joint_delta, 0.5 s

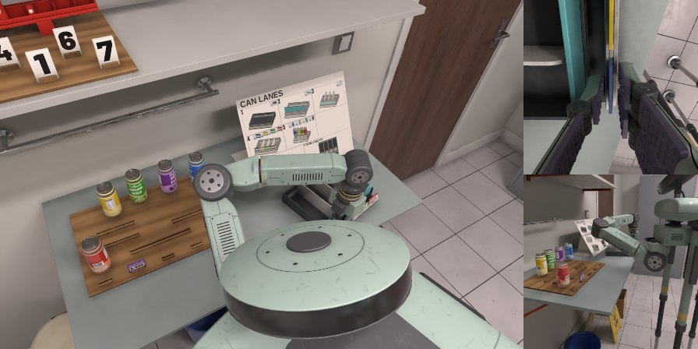R joints 18 112 74 112 64 95 -43, 300 -412 45, 0 0 -100, -100 3 0, 14. Torso joints 582. Base. Camera 20 252 948, 47 -51 -72, -71 -71 4

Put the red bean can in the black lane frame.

R496520466473471532529501
